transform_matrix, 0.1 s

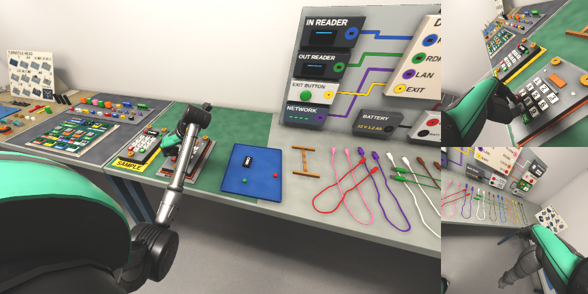R 289 -398 363, -1 1 -100, 94 -34 -1, 96, tips 15 -12 123, 21 106 124, 4 106 125, -13 107 122, -28 104 102. L 420 446 61, 2 0 -100, 18 -98 0, 0, tips 15 -37 124, 16 -57 125, 6 -44 74, -10 -40 66, -21 -39 60. Base. Camera 97 47 506, 64 43 -64, 54 -84 -3
right matrix: 0.336 0.942 -0.010 0.289 0.942 -0.336 0.007 -0.398 0.003 -0.011 -1.000 0.363; gripper: 0.096; thumb: 0.015 -0.012 0.123; index: 0.021 0.106 0.124; middle: 0.004 0.106 0.125; ring: -0.013 0.107 0.122; little: -0.028 0.104 0.102
left matrix: 0.984 0.179 0.017 0.420 0.179 -0.984 0.004 0.446 0.018 -0.001 -1.000 0.061; gripper: 0.000; thumb: 0.015 -0.037 0.124; index: 0.016 -0.057 0.125; middle: 0.006 -0.044 0.074; ring: -0.010 -0.040 0.066; little: -0.021 -0.039 0.060
base: 0.000 0.000 0.000

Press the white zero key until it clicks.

right matrix: 0.336 0.942 -0.010 0.289 0.942 -0.336 0.007 -0.398 0.003 -0.011 -1.000 0.362
left matrix: 0.984 0.179 0.018 0.420 0.179 -0.984 0.004 0.446 0.018 -0.001 -1.000 0.059; thumb: 0.015 -0.039 0.124; index: 0.017 -0.054 0.125; middle: 0.006 -0.044 0.075
